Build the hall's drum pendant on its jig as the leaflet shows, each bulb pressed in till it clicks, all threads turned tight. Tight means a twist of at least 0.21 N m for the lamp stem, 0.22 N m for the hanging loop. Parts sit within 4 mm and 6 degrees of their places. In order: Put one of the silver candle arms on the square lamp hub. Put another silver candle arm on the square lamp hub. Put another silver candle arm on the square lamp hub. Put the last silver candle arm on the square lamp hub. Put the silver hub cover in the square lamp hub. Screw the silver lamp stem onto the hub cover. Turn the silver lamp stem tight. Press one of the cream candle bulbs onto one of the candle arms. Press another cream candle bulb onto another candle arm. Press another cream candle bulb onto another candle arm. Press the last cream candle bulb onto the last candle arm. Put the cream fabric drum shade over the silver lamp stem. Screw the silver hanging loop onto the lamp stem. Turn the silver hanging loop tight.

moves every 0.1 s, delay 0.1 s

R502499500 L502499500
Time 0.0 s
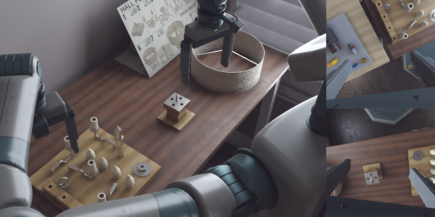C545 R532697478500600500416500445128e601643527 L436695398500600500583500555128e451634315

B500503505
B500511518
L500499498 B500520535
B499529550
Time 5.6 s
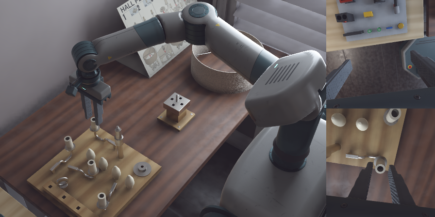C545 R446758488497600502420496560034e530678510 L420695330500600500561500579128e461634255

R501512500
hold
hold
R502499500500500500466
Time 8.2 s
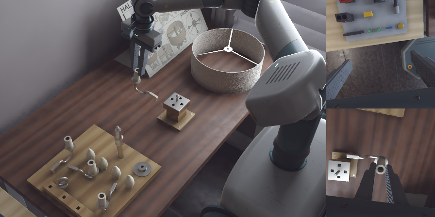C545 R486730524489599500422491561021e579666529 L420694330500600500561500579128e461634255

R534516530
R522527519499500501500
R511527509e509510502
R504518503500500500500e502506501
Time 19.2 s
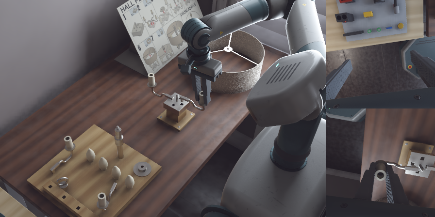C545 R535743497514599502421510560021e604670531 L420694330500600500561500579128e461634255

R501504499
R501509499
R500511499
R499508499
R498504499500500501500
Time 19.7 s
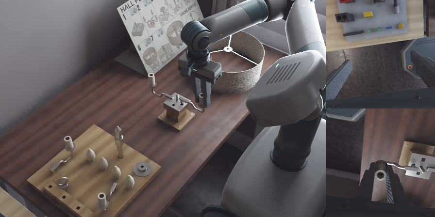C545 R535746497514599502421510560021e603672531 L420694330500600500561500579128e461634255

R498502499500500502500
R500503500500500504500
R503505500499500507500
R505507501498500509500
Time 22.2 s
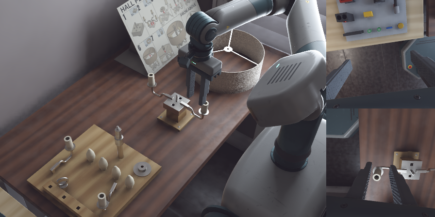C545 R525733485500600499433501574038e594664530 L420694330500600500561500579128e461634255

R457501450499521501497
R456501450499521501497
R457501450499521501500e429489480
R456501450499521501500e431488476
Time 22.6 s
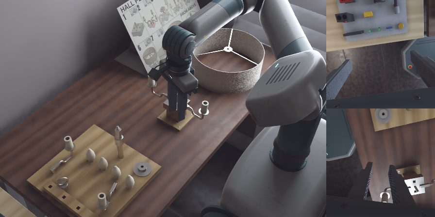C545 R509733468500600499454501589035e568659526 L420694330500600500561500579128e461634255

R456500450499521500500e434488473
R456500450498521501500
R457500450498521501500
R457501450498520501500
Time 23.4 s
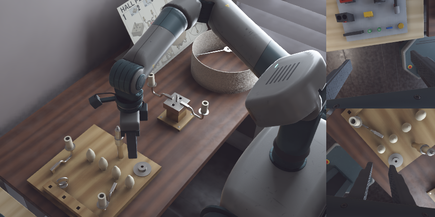C545 R477734434500600497502503600035e526654501 L420695330500600500561500579128e461634255

R459506453499520501500
R465518459499517501500
R472530468499513501500
R483534481499508501500
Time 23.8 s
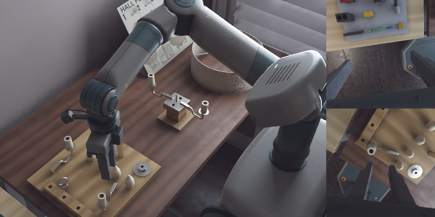C545 R463738418500600496525504597035e512657487 L420695329500600500561500579128e461633255

R492531492
R498519498
R501509500
hold
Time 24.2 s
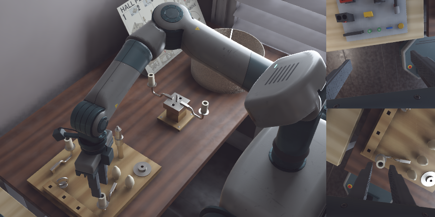C545 R459748415499600496530504595035e509662485 L420694330500600500561500579128e461633255

hold
hold
hold
R501508499
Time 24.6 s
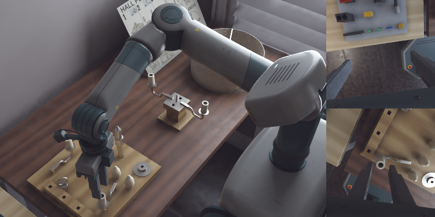C545 R459748415499600496530505595035e509662486 L420695329500600500561500579128e461633255

R501518498
R501528498
R501532499
R501530500
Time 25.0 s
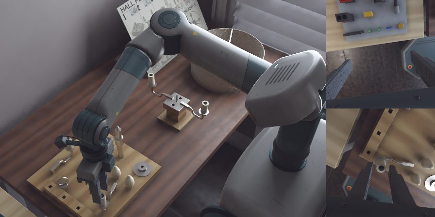C545 R459756414499600496530504595035e507667485 L420695329500600500561500579128e461633255

R502523500500501500500
R502513500
hold
R501501500
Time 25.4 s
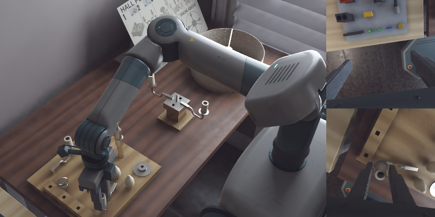C545 R459763414499600496531504595035e506671485 L420694330500600500561500579128e461633255

R501499500500500501465
hold
hold
hold
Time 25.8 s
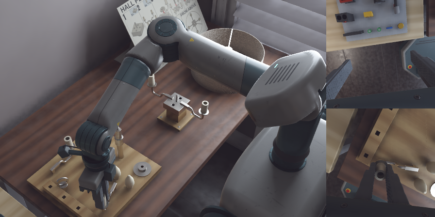C545 R459763414498600496531505595021e507671485 L420695330500600500561500579128e461633255

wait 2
R501488500e500491498
R501476501
R503458505
R507448511500501499500
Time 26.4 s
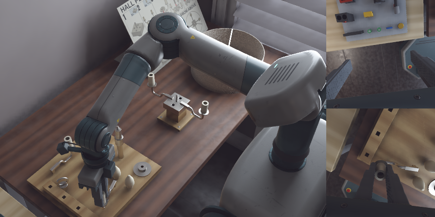C545 R459756415498600496531505595021e508666485 L420695329500600500561500579128e461634255

R514449525499503499500
R520458539498505499500
R525471552498506499500
R528481558498507498500
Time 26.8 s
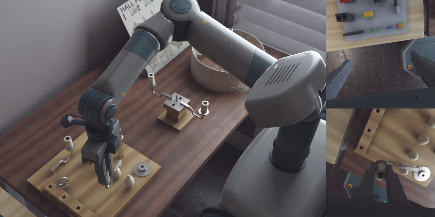C545 R465741426498600494535506593021e518658496 L420695329500600500561500579128e461634255

R530486560498507498500
R531488559498508498500e550496541
R530488559498508498500e552496538
R530488560498508498500
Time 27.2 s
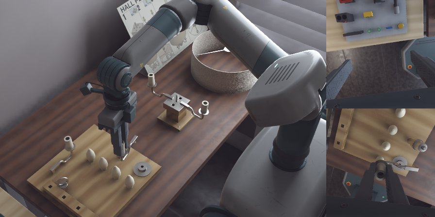C545 R475737447499600491544508590021e536656511 L420694330500600500561500579128e461634255

R530488561499507498500
R530489561499507498500
R530489560499507498500
R530489560498508498500
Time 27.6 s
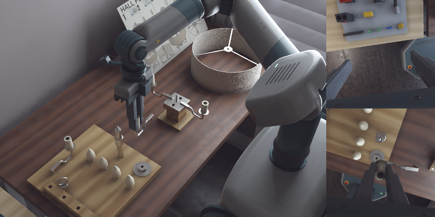C545 R485733467501599489551509585021e556657521 L420694330500600500561500579128e461634255

R530490560498508498500e553503519
R529494559498507498500
R525509551499506499500
R520525541500505499500
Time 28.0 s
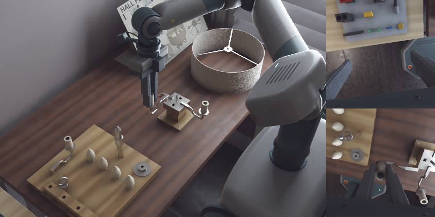C545 R495731487501599486559511580021e574659527 L420694330500600500561500579128e461634255

R513533525
R507531512
R503519504
R502509500
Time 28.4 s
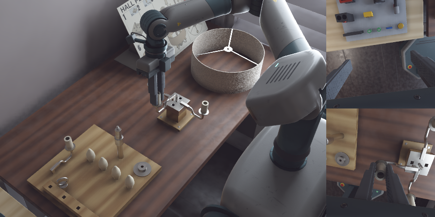C545 R498742494502599486561510579021e578666529 L420694330500600500561500579128e461634255

hold
hold
hold
hold
R500505499
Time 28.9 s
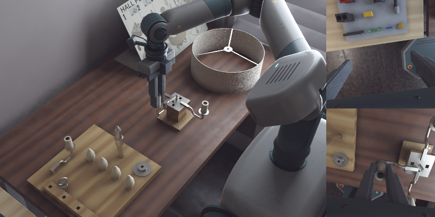C545 R498742494502599487561510579021e578666529 L420694330500600500561500579128e461634255

R500510499
R500511500
R501507501
R501504502
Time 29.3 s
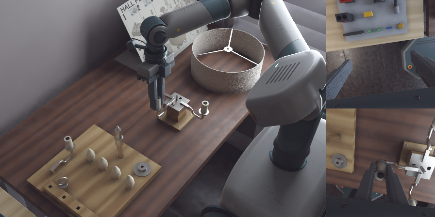C545 R498746494502599487561510579021e577668529 L420694330500600500561500579128e461634255

R501502502
R501503500503500501500
R501505498506500501500
R501507496509500502500
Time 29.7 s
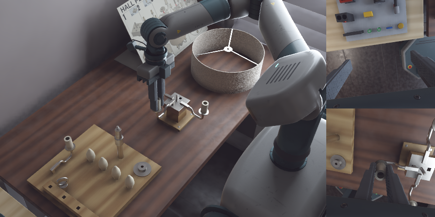C545 R498747494501599489561508579021e577668529 L420694330500600500561500579128e461634255

R501508496509500502500e490495497
R501509496507500501500e492496498
R502510497505500501500
R502508498
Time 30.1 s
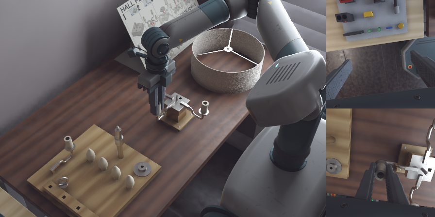C545 R498751492500600499561501579021e574667528 L420695330500600500561500579128e461634255

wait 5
R501500500
hold
hold
R501501500500500500517
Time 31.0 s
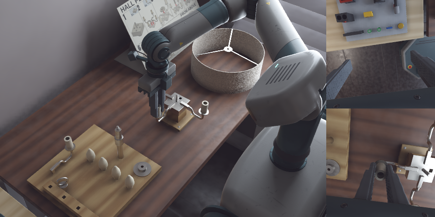C545 R498752492500600500561500579021e574667528 L420694330500600500561500579128e461634255

hold
hold
R501499500
R501494500
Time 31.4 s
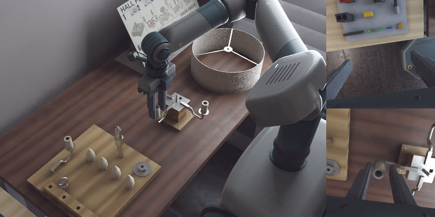C545 R498752492500600500561500579038e573667528 L420695330500600500561500579128e461634255

R501485500
R497472498
R490459495
R477458491500499500500
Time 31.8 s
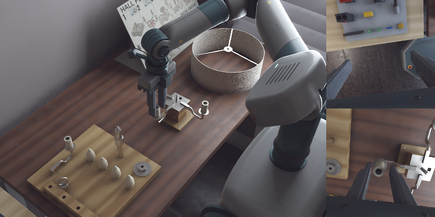C545 R497746492500600500561500579038e573663528 L420694330500600500561500579128e461634255

R463467485e459480484
R451480481501499499500
R444491478501499499500
R442496478501498500500
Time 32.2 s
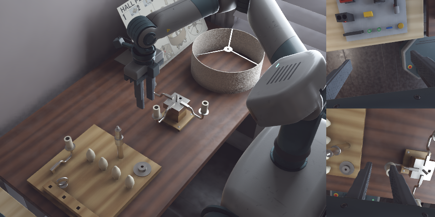C545 R484736487501600500560499580038e557658522 L420694330500600500561500579128e461634255

R443498477501498500500
R443498477501498500497
R443498477
R442498478501499501500
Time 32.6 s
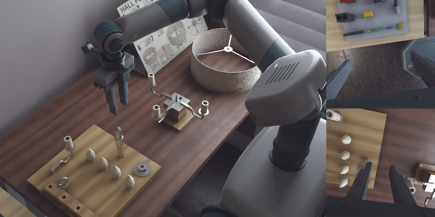C545 R463735480502600501559498581035e537658512 L420695330500600500561500579128e461634255

R442499478502499501500
R443500478502499501500
R443503478502498501500
R449511481
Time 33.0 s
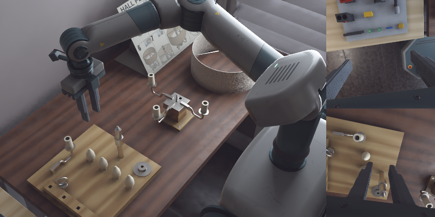C545 R443735472503600502558497582035e519661498 L420695329500600500561500579128e461634255

R459525485
R473533491
R486533496501500501500
R495523499
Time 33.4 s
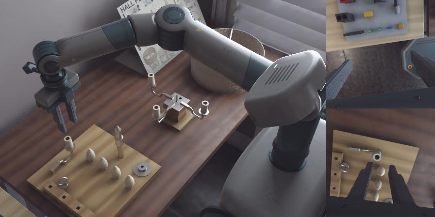C545 R429743467503600503557496582035e509668488 L420695329500600500561500579128e461633255

R499512500
R501504500
hold
hold
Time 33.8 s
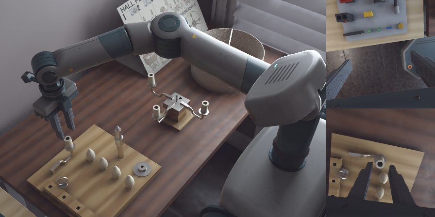C545 R428748467502600504557496582035e508670487 L420694330500600500561500579128e462634255

hold
hold
hold
R502498501
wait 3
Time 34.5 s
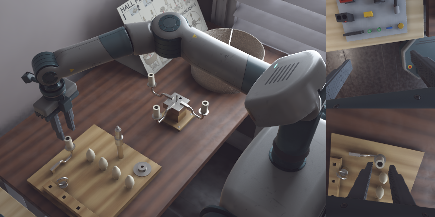C545 R428748467502600504557496582035e509670487 L420695329500600500561500579128e461634255

R501508501500499500500
R501518501
R501529500e495517496
R501533500e495519496
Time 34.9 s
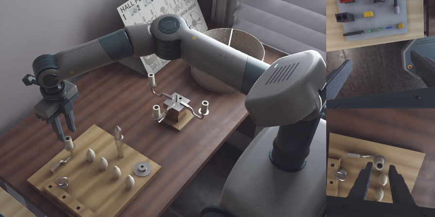C545 R428753467503600504556496583035e508673487 L420695329500600500561500579128e461634255

R501529500e495518496
R501523500e498513497
R501512500e497510497
Re499505498
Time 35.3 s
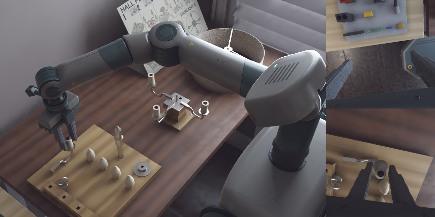C545 R428762467503600504556495583035e507678487 L420695330500600500561500579128e462634255

hold
R502499500500500500465
hold
hold
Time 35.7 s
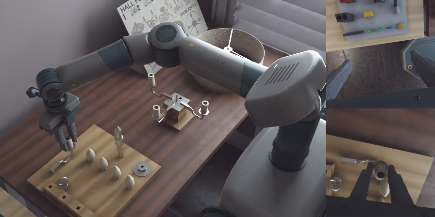C545 R428763467503600504556495583021e507678487 L420694330500600500561500579128e462634255

R501499500
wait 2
R502489500
R503478502
R510463507
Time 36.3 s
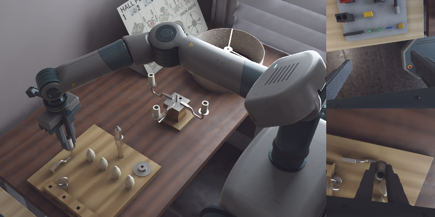C545 R428760467503600504556495583021e508676487 L420695330500600500561500579128e462634255

R520455513
R534459522500501501500
R545469529501501501500
R553480534
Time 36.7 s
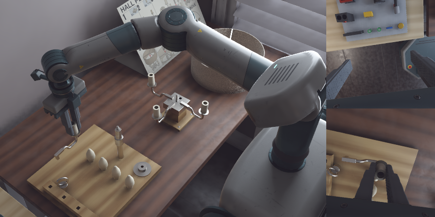C545 R437747474501600505557495582021e517667497 L420695329500600500561500579128e462634255

R556486535501501500500
R556489536
R556490536501501499500e550488535
R556489536501501499500
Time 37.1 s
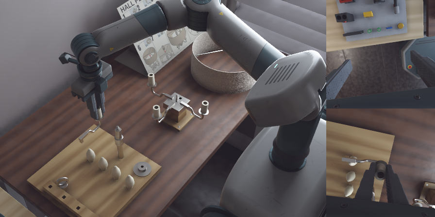C545 R456742486500600506557495582021e535662511 L420695330500600500561500579128e461634255

R556489536501502500500
R556489536501502500500
R556489536501501500500
R556489536502501500500
